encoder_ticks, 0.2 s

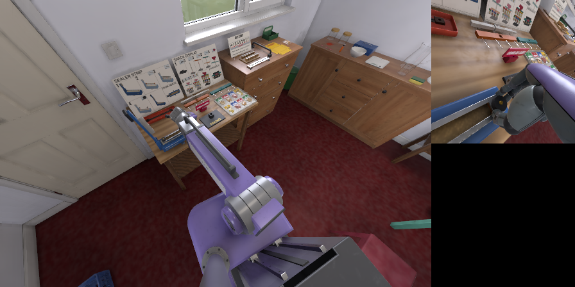R joints -9 82 67 -32 -62 64, 675 25 85, 0 1 -100, 72 -69 -1, 20, tips 14 30 121, 24 65 123, 7 65 122, -8 28 65, -17 31 57. Torso joints 664. Base. Camera 19 142 831, 49 -23 -84, -43 -90 0
1941,2979,67,1678,1344,2774,20,14,30,121,24,65,123,7,65,122,-8,28,65,-17,31,57,664,0,0,2048

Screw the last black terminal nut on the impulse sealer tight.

1909,2987,118,1625,1122,3081,5,17,39,119,23,58,121,6,62,121,-8,29,63,-16,31,58,664,0,0,2048
